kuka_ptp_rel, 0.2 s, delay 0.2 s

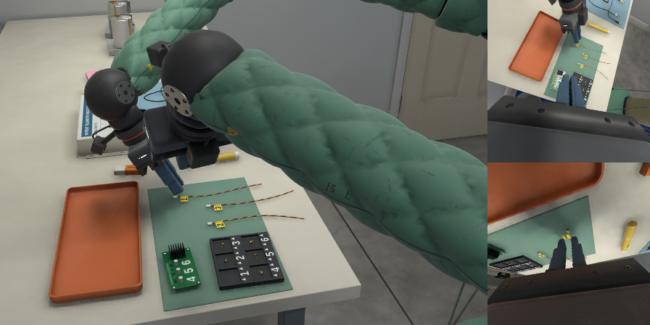R joints 108 35 -124 83 -51 86 48, 815 -240 33, -45 10 -89, -22 -98 0, 12. L joints 89 35 -78 93 111 -69 -31, 837 -11 218, 0 -62 -78, -100 -5 5, 2. Torso joints 533. Camera 959 600 571, -27 -82 -50, -95 32 0

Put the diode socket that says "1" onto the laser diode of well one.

R: PTP_REL {A1 -0.36, A2 0.14, A3 -0.09, A4 0.15, A5 -0.29, A6 -0.39, A7 -0.05}
L: GRIP(0.0)
